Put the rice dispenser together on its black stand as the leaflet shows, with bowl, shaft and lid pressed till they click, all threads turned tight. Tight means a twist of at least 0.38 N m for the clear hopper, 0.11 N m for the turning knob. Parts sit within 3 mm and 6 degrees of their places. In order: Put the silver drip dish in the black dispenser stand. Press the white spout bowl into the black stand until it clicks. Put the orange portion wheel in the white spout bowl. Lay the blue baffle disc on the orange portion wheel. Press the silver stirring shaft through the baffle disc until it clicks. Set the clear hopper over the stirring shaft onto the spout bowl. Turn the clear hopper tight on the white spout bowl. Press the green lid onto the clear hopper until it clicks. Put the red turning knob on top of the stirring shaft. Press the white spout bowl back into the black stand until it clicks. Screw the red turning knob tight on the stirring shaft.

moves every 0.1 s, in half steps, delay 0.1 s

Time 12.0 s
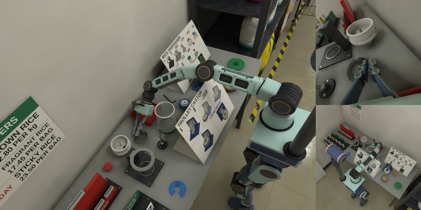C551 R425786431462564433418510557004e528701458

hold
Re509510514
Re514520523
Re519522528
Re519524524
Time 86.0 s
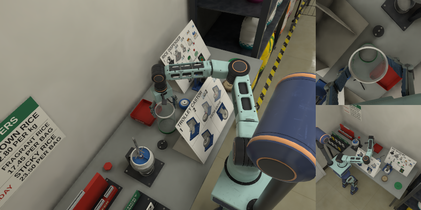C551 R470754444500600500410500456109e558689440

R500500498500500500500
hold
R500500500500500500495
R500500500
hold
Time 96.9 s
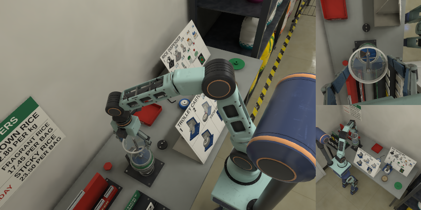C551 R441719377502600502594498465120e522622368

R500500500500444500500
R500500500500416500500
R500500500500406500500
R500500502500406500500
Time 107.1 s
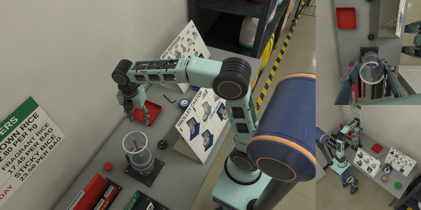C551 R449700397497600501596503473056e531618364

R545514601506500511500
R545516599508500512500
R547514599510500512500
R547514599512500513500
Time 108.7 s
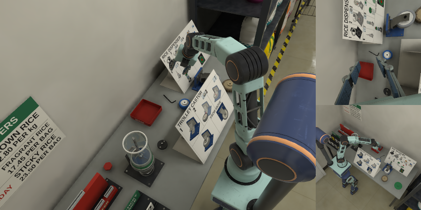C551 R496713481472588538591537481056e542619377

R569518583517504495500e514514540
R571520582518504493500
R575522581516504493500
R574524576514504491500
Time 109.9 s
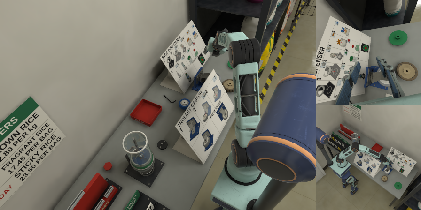C551 R546733528494580560596522482056e550635408

R583560542503506486500
R582564539503506486500
R578566536503504486500
R581568533500504488500
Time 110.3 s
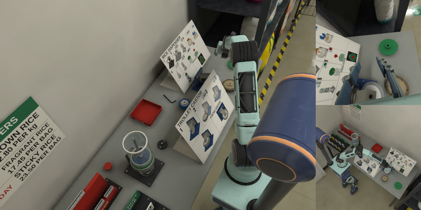C551 R564747537504579562597512479056e554645418

R579568533500504488500
R577574532500504488500
R575574532500504490500
R567572530500504490500
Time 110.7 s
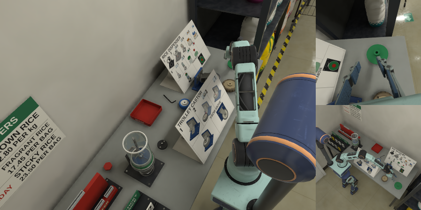C551 R581762545512578561597504476056e558659428

R557568530500504492500
R539554526501502494500
R524538521
R510520510
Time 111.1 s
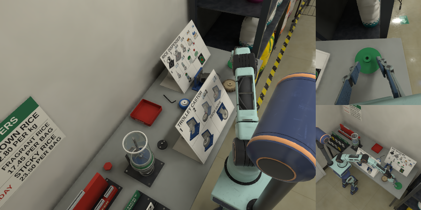C551 R593775551517578560597499474056e562675435

hold
hold
hold
R496506511502500500500
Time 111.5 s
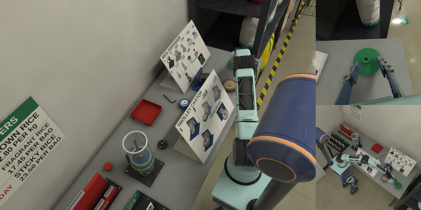C551 R593777552517577561597499474056e563678436

R493512523504500501500
R496522528
R503524525
R506524522
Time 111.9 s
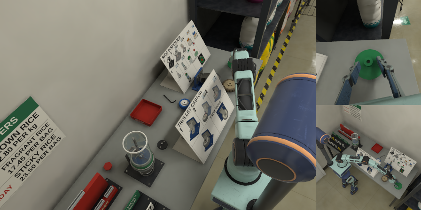C551 R592780556517577562597499474056e563683438

R505518515
R502510509
hold
hold
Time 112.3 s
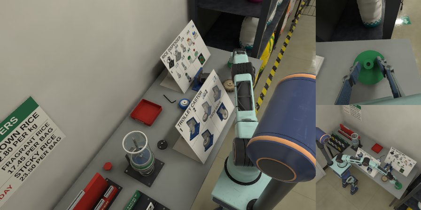C551 R593783559517577562597499474056e563691439

R500500500500500500468
hold
hold
hold
hold
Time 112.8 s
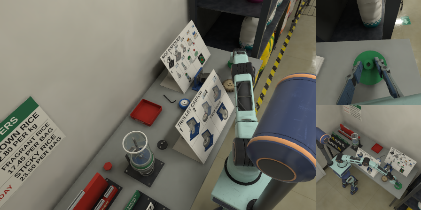C551 R593783559517577562597499474036e563691439

hold
hold
R500500500500500500493
R500500500500500500504
hold
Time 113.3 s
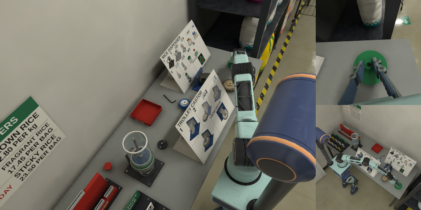C551 R593783559517576562597499474029e563691439

hold
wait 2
R495480497
R484460491500496500500
R466440479498490500500
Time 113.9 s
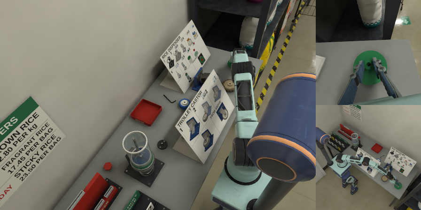C551 R592781559517576562597499475029e563690439

R450436467496486501500
R437434460496484501500
R429438457496480501500
R426440454496478501500
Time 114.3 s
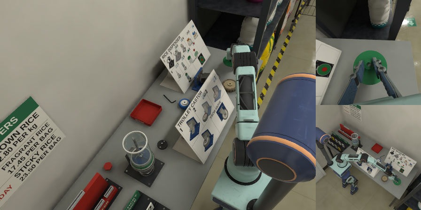C551 R581767551510577562599499485029e561671434

R426438450496476501500
R427438448494476499500
R426440450494474499500
R426440450494474499500
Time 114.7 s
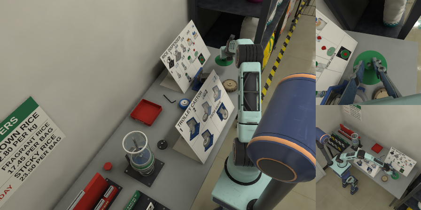C551 R565754541500579561600498503029e561654425

R431438449496474501500
R431438447496472501500
R432438445496472499500
R432438445496472499500
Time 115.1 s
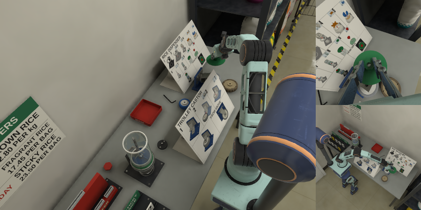C551 R551741529489581558597498522029e562642415

R432436443496472499500
R436436442496472499500
R436436442496474501500
R439438440498476502500
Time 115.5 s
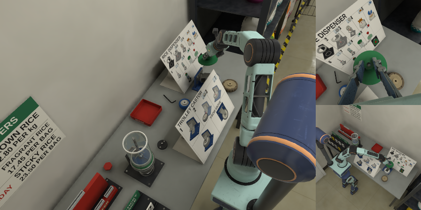C551 R536728517479582552591497541029e563633404

R440436437498476502500
R442436435498476502500
R446438436498478502500
R447444438498482502500
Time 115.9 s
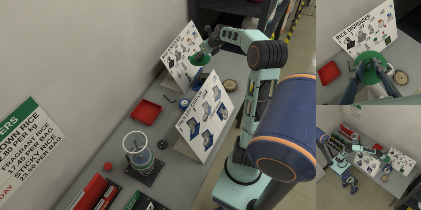C551 R524714503470583547583498556029e562625392

R452448443500484500500
R464460456500490500500
R476470469498494502500
R489486485
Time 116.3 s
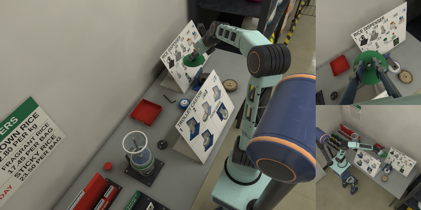C551 R515705492466583544577498564029e559620381

R496496497
hold
hold
hold
B500502500
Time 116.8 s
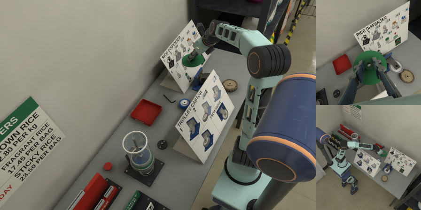C551 R514704491465583543576500564029e559620380

B499506500
B498510500
B498515500
B498519500
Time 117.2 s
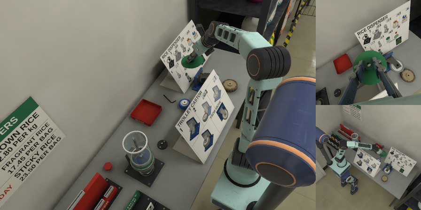C551 R513704488465583542576500564029e558620378

B497522500
B496525500
B496528500
B496531500
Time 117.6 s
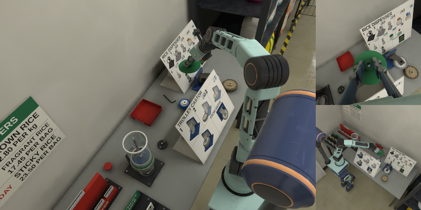C551 R509704479465583543576500564029e554620369

B495534501
B495536501
B495536500
B495537500
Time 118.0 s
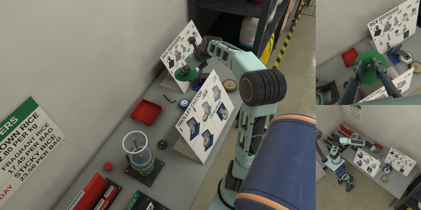C551 R502703465465583543576500565029e548620356

B495538500
B495538500
B495538500
B495536501
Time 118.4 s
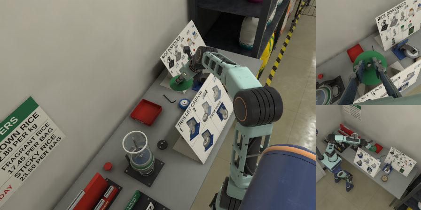C551 R495703449465583543576500565029e541620340

B495535500
B495533500
B495530500
B496527500
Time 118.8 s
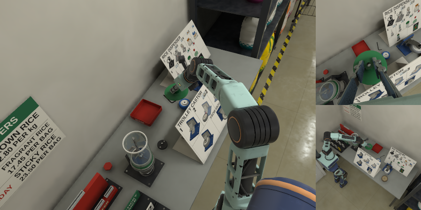C551 R489703435465583543576500565029e535620326

B497525500
B497522500
B498518501
B498513500
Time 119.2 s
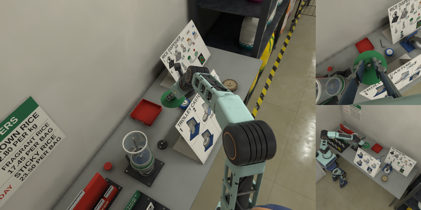C551 R485703426465583543576499565029e530620316

B499509500
B499505500
hold
hold
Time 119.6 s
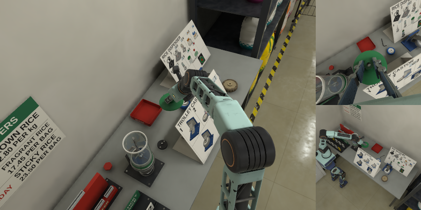C551 R483703423465583543576499565029e529620312

hold
hold
hold
R486494487500496500500
R471486472500490502500
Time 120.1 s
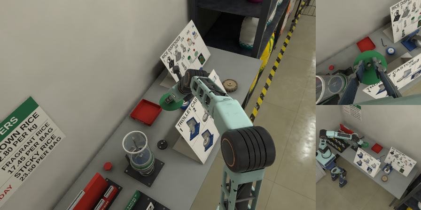C551 R483704423464583542576500565029e529620312

R458480457500480502500
R451478451500472502500
R447478448500466502500
R447480448499464504500
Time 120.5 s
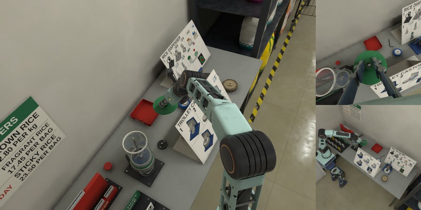C551 R475700415458583537567500574029e527618308

R449480449501464506500
R453482450501466506500
R455486450501466504500
R455488452501464504500
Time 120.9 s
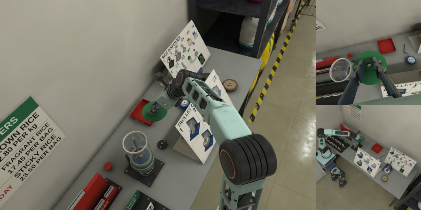C551 R464696403447581525545502589029e527617305

R453490450499464504500
R454492448499466506500
R452492445501466506500
R453494441501466506500
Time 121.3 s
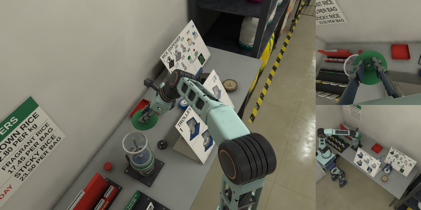C551 R454694392440579510520502598029e526618306

R451500441501468506500
R454510446501470504500
R469520461502480502500e507504514
R486526479502488502500e510504512
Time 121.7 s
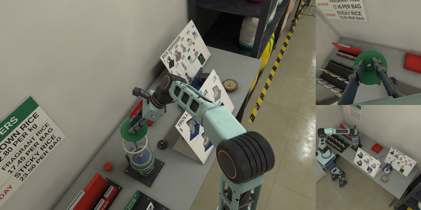C551 R444694380436577496496502600029e526618307

R498518491
hold
hold
hold
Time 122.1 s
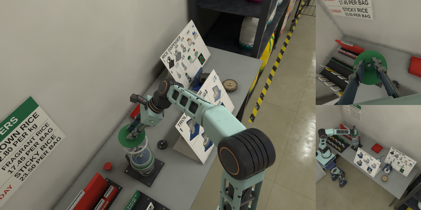C551 R442698377436576493490501600029e527619309

R500500500
R500504498
R501510496
R502512498502500500500
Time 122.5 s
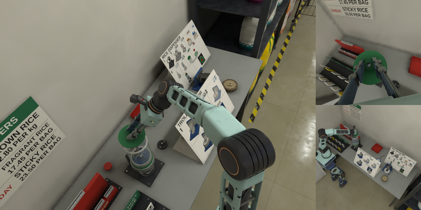C551 R442698377436577493490501600029e527618309

R502510498
R503510496
R503510496
R502510498502500500500
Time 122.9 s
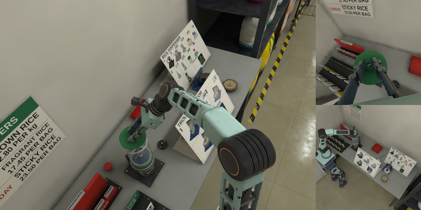C551 R442701376436576493490500600029e527618308

R500510500
R500512500
R500512500
R500512500
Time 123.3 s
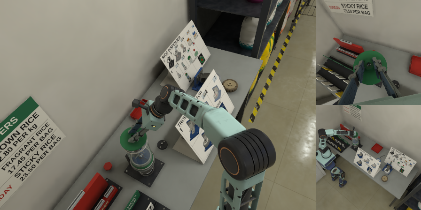C551 R442703376436576494490499600029e527619309

R500510498
R500510498
R500510500
R500512500
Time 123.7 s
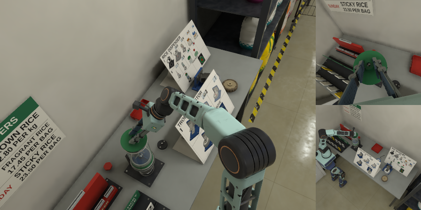C551 R442706376436576494490499600029e528619310

R500512500
R500510500
R500510500
R502512500
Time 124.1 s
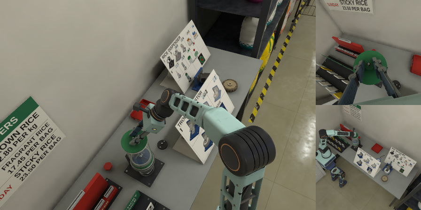C551 R442708376436576494490499600029e528619311

R502508500
hold
hold
R500506498
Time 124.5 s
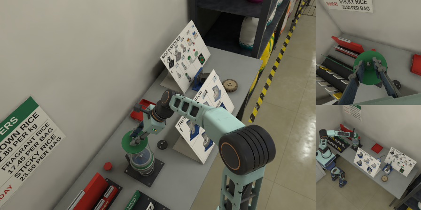C551 R442709376436576494490499600029e528620312

R502514498498500498500
R502520498
R502524498
R502526498
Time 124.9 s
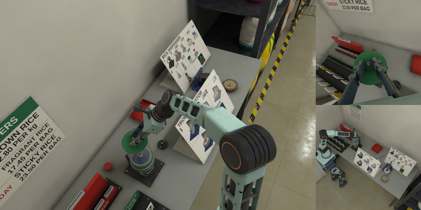C551 R442710376435576494490499599029e528620312

hold
hold
R502510498498500498500
R500500498500500500500
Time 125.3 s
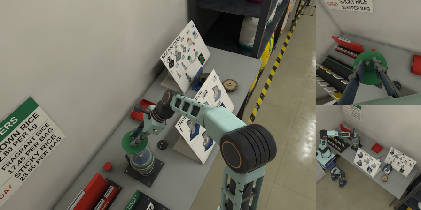C551 R442710376435576494490499599029e529620313

R500496498
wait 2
R500498498
R502500498500500500515
hold
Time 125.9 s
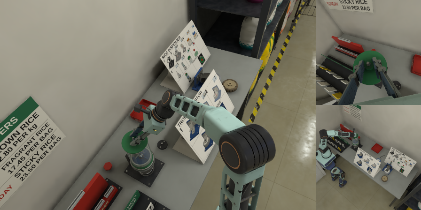C551 R442710376435576494490499599029e529620312

hold
hold
hold
hold
R514484501500500500517
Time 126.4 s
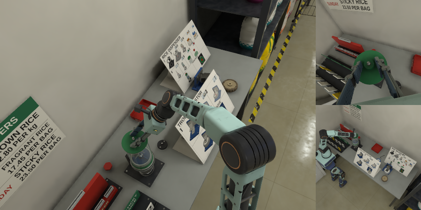C551 R443710376435576494490499599044e529620312

R528466504
R534450505
R525444507502498498500
R476456505505494495500
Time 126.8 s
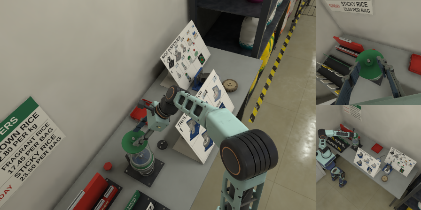C551 R447704376435576494490499599062e528618307

R424474503508490491500
R395500503513486488500
R393520505515484487500
R397542505515484485500
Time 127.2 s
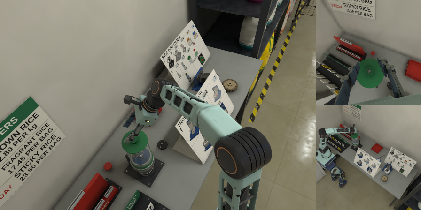C551 R436698377440580494483494598061e525619311

R405560507515484485500
R415576505516482483500
R427586506516480481500
R436594505515480478500
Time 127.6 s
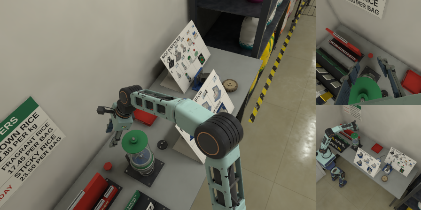C551 R415709379452587496468487594061e514626327

R442598502511478476500
R449602500510478473500
R455606499508478473500e412570539
R460608498508478473500e411578535
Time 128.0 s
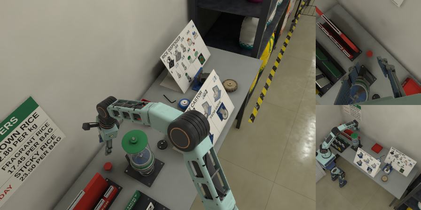C551 R403729380469595497451487586061e496638338

R464608499506478473500
R466606497503480474500
R468606497503482476500
R474604497504484480500
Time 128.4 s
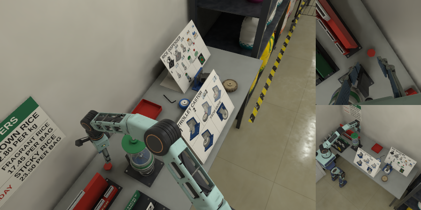C551 R394752380490599496436496576061e476657344

R480596496505488487500
R488574498503494495500
R494550499
R496526499
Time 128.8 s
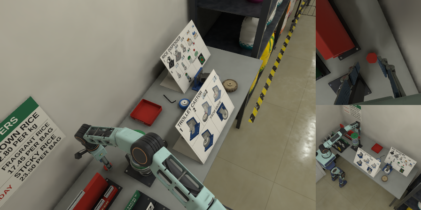C551 R390773379502600498429503570061e463675344

R498506500500500500500
hold
hold
R498508512504500503500
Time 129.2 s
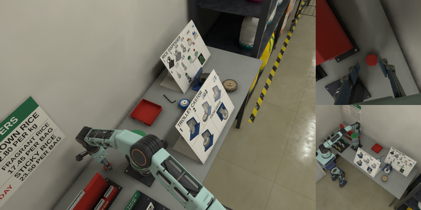C551 R389776379502600498429503570061e462677344

R494518519
R495528515504500503500
R497534505
R500532502
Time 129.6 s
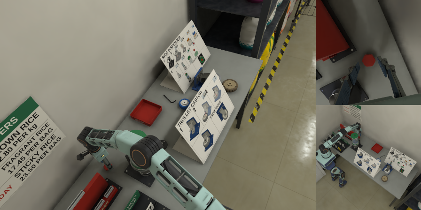C551 R388779382500600500429500570061e461679344

R500526500
R500514500
R500504500
hold
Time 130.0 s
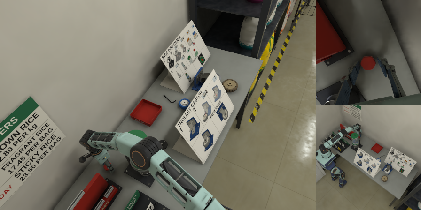C551 R388785382500600500429500570061e461682345

R500500500500500500480
hold
hold
hold
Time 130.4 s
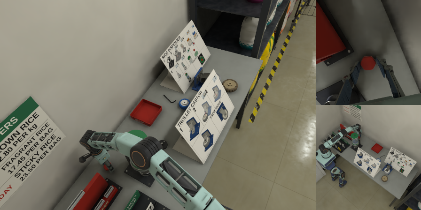C551 R388785382500600500429500570049e461682345

hold
hold
R502476500500498500496
R504450501500494502500
R510424500503488505500
